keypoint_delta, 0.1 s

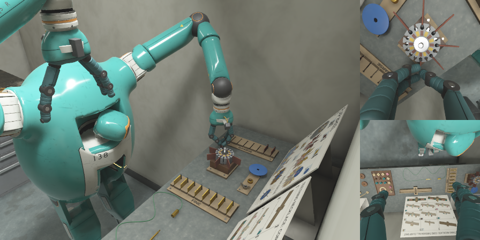R -217 224 493, 1 100 0, 61 -1 79, 126, tips 0 -75 146, 12 74 147, -12 74 147. L 151 577 854, 5 100 2, -99 5 -11, 0, tips 0 6 144, 12 -6 146, -12 -7 145. Base. Camera 660, -1 48 87, 100 2 0

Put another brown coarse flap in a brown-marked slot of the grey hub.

L500504500500500500500500500t500472481i500525486m500522488 B500500500
